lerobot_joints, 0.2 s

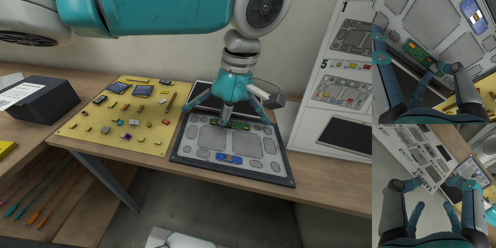R joints 117 52 -84 98 110 -102 -23, 442 -182 382, 10 -26 -96, 1 97 -26, 60, tips 0 -37 123, 36 0 123, 0 36 123, -36 0 123. L joints 64 11 -67 79 61 -91 76, 418 -14 22, 0 1 -100, -100 0 0, 12, tips 0 13 123, 95 0 109, 0 -13 123, -96 0 108. Torso joints 428. Base. Head 13 46. Camera 156 18 258, 68 16 -72, 22 -97 0
{"right_j1.pos": 117.3, "right_j2.pos": 52.4, "right_j3.pos": -84.5, "right_j4.pos": 97.6, "right_j5.pos": 109.6, "right_j6.pos": -102.2, "right_j7.pos": -22.6, "right_grip.pos": 47, "right_thumb_x.pos": 0.0, "right_thumb_y.pos": -36.8, "right_thumb_z.pos": 123.0, "right_index_x.pos": 36.4, "right_index_y.pos": 0.0, "right_index_z.pos": 122.7, "right_middle_x.pos": 0.0, "right_middle_y.pos": 36.4, "right_middle_z.pos": 122.7, "right_ring_x.pos": -36.4, "right_ring_y.pos": 0.0, "right_ring_z.pos": 122.7, "left_j1.pos": 63.9, "left_j2.pos": 10.9, "left_j3.pos": -67.2, "left_j4.pos": 79.4, "left_j5.pos": 60.6, "left_j6.pos": -91.0, "left_j7.pos": 75.7, "left_grip.pos": 10, "left_thumb_x.pos": 0.0, "left_thumb_y.pos": 13.3, "left_thumb_z.pos": 123.4, "left_index_x.pos": 95.4, "left_index_y.pos": 0.0, "left_index_z.pos": 108.9, "left_middle_x.pos": 0.0, "left_middle_y.pos": -12.6, "left_middle_z.pos": 122.9, "left_ring_x.pos": -96.4, "left_ring_y.pos": 0.0, "left_ring_z.pos": 108.4, "t1.pos": 428.4, "forward.pos": 0.0, "left.pos": 0.0, "turn_left.pos": 0.0, "pan.pos": 13.0, "tilt.pos": 45.7}

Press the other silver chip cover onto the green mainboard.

{"right_j1.pos": 117.2, "right_j2.pos": 52.4, "right_j3.pos": -84.5, "right_j4.pos": 97.7, "right_j5.pos": 109.6, "right_j6.pos": -102.2, "right_j7.pos": -22.6, "right_grip.pos": 47, "right_thumb_x.pos": 0.0, "right_thumb_y.pos": -36.4, "right_thumb_z.pos": 122.6, "right_index_x.pos": 36.8, "right_index_y.pos": 0.0, "right_index_z.pos": 122.8, "right_middle_x.pos": 0.0, "right_middle_y.pos": 36.8, "right_middle_z.pos": 122.8, "right_ring_x.pos": -36.8, "right_ring_y.pos": 0.0, "right_ring_z.pos": 122.8, "left_j1.pos": 64.0, "left_j2.pos": 10.9, "left_j3.pos": -67.2, "left_j4.pos": 79.3, "left_j5.pos": 60.6, "left_j6.pos": -91.0, "left_j7.pos": 75.7, "left_grip.pos": 10, "left_thumb_x.pos": 0.0, "left_thumb_y.pos": 13.2, "left_thumb_z.pos": 123.2, "left_index_x.pos": 95.6, "left_index_y.pos": 0.0, "left_index_z.pos": 108.8, "left_middle_x.pos": 0.0, "left_middle_y.pos": -13.0, "left_middle_z.pos": 122.9, "left_ring_x.pos": -96.4, "left_ring_y.pos": 0.0, "left_ring_z.pos": 108.4, "t1.pos": 428.3, "forward.pos": 0.0, "left.pos": 0.0, "turn_left.pos": 0.0, "pan.pos": 12.8, "tilt.pos": 45.6}
